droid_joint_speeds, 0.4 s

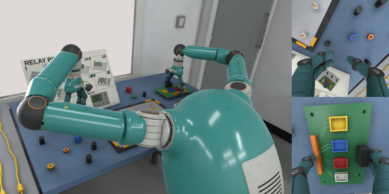R joints 118 81 -83 94 102 -87 38, 552 -313 33, 0 1 -100, 100 1 0, 113, tips 0 -65 147, 12 65 148, -12 65 148. L joints 102 98 -49 113 109 -103 -16, 440 345 118, 1 0 -100, -50 87 0, 30, tips 0 24 146, 12 -22 146, -12 -23 147. Torso joints 354. Base. Camera -380 619 623, 70 -54 -46, -58 -81 8

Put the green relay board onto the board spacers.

[0.15, -0.06, 0.05, 0.12, 0.07, -0.13, 0.23, 0.22, 0.000, 0.000, 0.000, 0.000, 0.000, 0.000, 0.000, 0.000, 0.000, 0.00, 0.00, 0.00, 0.00, 0.00, 0.00, 0.00, 0.76, 0.000, 0.000, 0.000, 0.000, 0.000, 0.000, 0.000, 0.000, 0.000, -0.001, 0.000, 0.000, 0.000]
